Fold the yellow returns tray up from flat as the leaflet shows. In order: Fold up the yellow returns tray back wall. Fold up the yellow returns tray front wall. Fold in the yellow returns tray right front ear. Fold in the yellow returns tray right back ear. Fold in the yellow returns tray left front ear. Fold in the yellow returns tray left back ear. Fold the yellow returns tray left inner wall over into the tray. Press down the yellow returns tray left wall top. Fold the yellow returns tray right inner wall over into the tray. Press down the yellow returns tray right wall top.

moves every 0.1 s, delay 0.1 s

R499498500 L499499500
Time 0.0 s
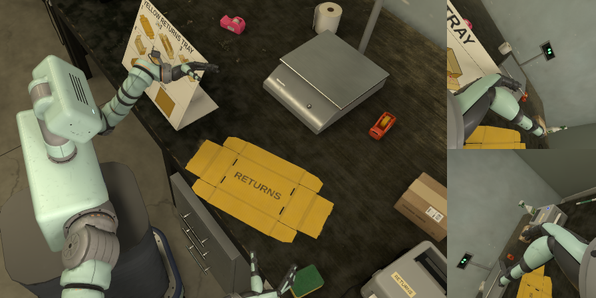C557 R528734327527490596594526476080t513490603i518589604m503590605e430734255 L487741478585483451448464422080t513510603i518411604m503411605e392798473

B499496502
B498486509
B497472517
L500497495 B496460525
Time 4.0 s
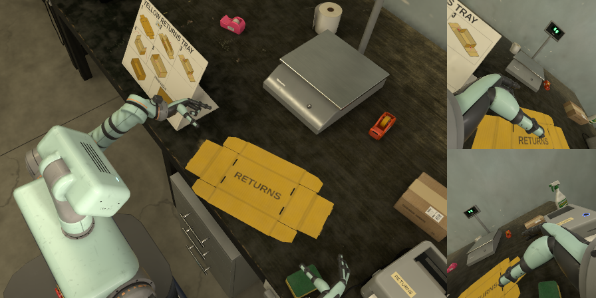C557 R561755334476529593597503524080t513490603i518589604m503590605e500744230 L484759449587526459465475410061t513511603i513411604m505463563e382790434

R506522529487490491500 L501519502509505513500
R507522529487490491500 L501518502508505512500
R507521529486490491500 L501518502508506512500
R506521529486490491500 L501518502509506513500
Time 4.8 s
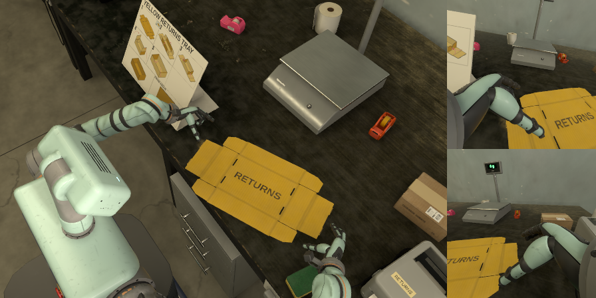C557 R567777360464569563583493555080t513490603i518589604m503590605e522751255 L485778451562567459458485411061t513511603i513411604m505463563e382782444

R507520531487490490500 L501518501509505513500
R506520531487490490500 L501518502509505513500
R506519531488490490500 L501518502508505512500
R506519531488490491500 L502518501508506512500e513499502
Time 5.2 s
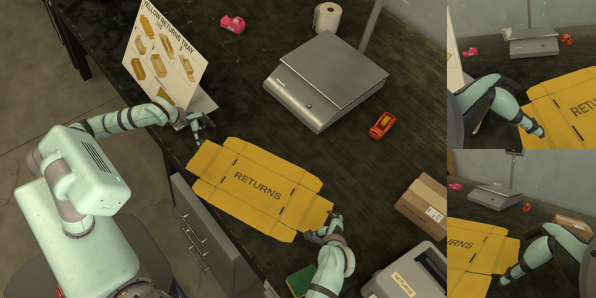C557 R571787373466584542572494569080t513490603i518589604m503590605e529755273 L485788452544583465453488412061t513511603i513411604m505463563e385778447

R506519531487490491500 L502518501509506512500
R506519532487490490500 L501519501509505512500
R507519533487490490500 L501518501509505512500
R507520533487490490500 L502518501509505512500
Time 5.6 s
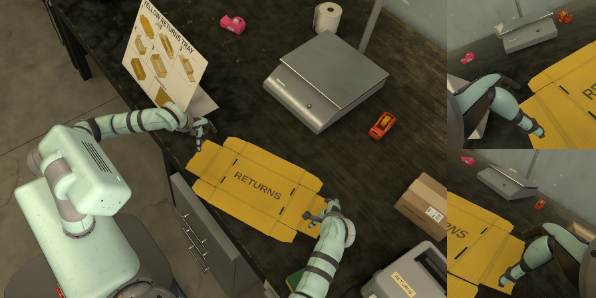C557 R574796386473594520559500581080t513490603i518589604m503590605e532755294 L486797453525593474448490415061t513511603i513411604m505463563e390778448

R505517529488490490500 L502516501509505512500
R504513525488490490500 L501513500509505513500
R502508516491492492500 L500508500507504509500
L500502500503502504500
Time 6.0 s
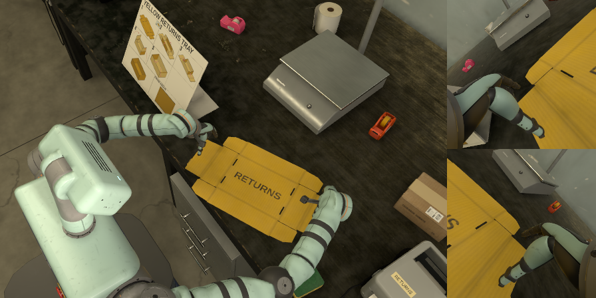C557 R577804398485599499546508588080t513490603i518589604m503590605e530752318 L486805454505599486443491418061t513511603i513411604m505463563e397777449

hold
L499498498
hold
hold
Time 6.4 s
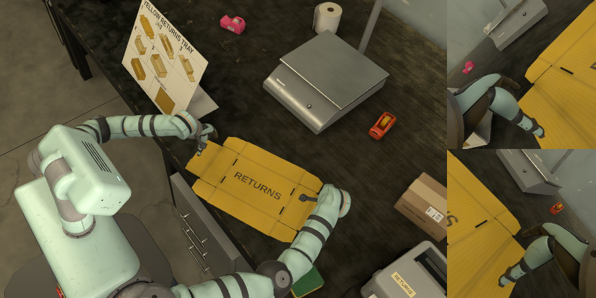C557 R578804398487599497545508589080t513490603i518589604m503590605e529751321 L486805454503599487443491419061t513511603i513411604m505463563e398776449

R498498500
R497497499 L499497499
hold
hold
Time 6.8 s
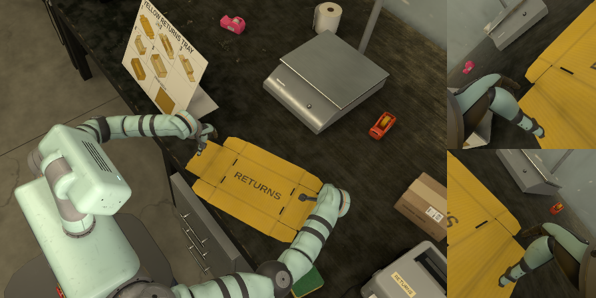C557 R577804399487599497545508589080t513490603i518589604m503590605e529751321 L486805454503599487443491419061t513511603i513411604m505463563e398776449

hold
R501506498499500500500 L502506497
R504513497 L505514495500499499500
R503515497 L503516496
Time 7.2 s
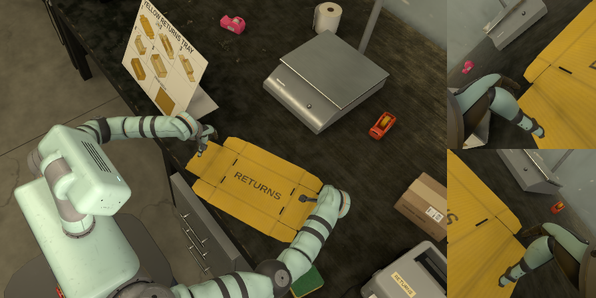C557 R578807398487599496545509589080t513490603i518589604m503590605e529752322 L487807453503599487443491418061t513511603i513411604m505463563e398777448

R499513497 L500513498
R498506498 L499507498
R498503498
hold
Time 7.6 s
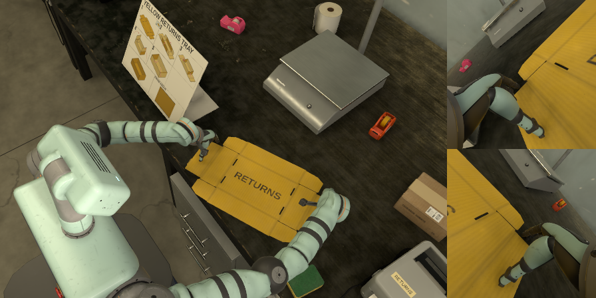C557 R579810398487599497545508589080t513490603i518589604m503590605e527753324 L487812453504599487443492418061t513511603i513410603m505463563e398779446

hold
R493503492499501501500 L498501499500502501500i500502501
R487504484499504501500m500500501 L496501498500504501500
R479503476499506501500 L493501496499506501500i500503501
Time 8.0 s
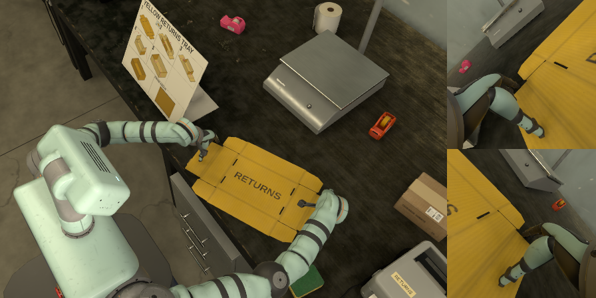C557 R577811396488599498547507588080t513490603i518589604m503595604e528754321 L487812453504599488442493419062t513511603i513409603m505463563e398779447

R473503470498507501500m500493503 L491501495499507501500
R471502468498508502500m500491503 L490501495499508500500i499506502
R470502468498508503500m500489503 L490500495499509500500i499507503
R469503469498508503500m500488502 L491500495499509501500i500508503
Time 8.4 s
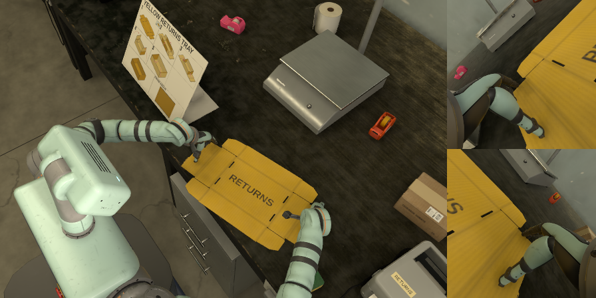C557 R568811386489599500555507583080t513490603i518590604m504596604e531758300 L484812451503599488434493425063t513511603i513407602m505463563e393778448

R470503470499509502500m500488502 L492501494499508501500i500508503
R470503470498509502500m500489502 L492501494499508501500i500507502
R469503471498508503500m500490502 L492501493499509501500
R468503471498508503500e495496473 L493501493499509501500i501507502
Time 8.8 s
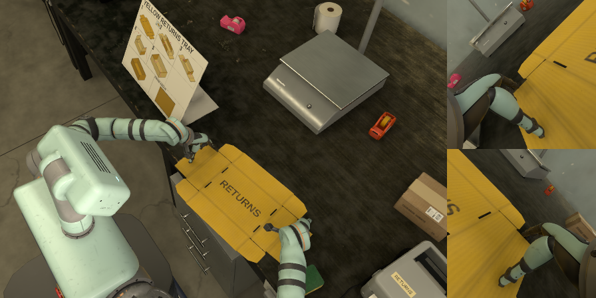C557 R556811374489599502566506575080t513490603i518589604m504590605e530759283 L481812449502599487425493434061t513511603i512410603m505463563e389777449

R469503472498508503500 L493501493499508501500
R475503477498507503500 L494501493499507502500
R481503483498505502500m499493501 L496502495499505502500
R489503491 L498502497
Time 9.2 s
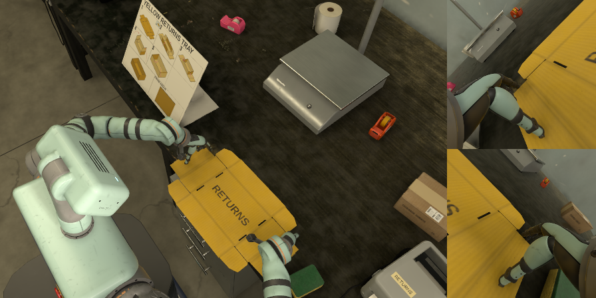C557 R543811362489599503574506566080t513490603i518589604m504589605e527758271 L478812447500599488417493444061t513511603i512411603m505463563e385775450

R495503496 L499502498499501501500
Li502508503
hold
Rm499493502
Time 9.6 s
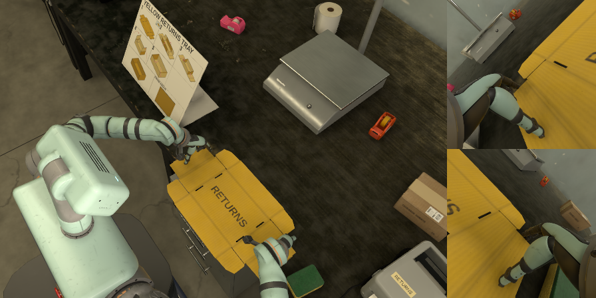C557 R542811361489599503575507566080t513489603i518589604m504589605e526758270 L478812446500599488417493445061t513511603i512411604m505463563e385775450

R498502498 L499501498i503507502
R498497498e498498501 L499495498e501492502
R499487498e495492501 L499486498e501482501
R499478499500500501500m500497500e493485501 L499477499e501475499
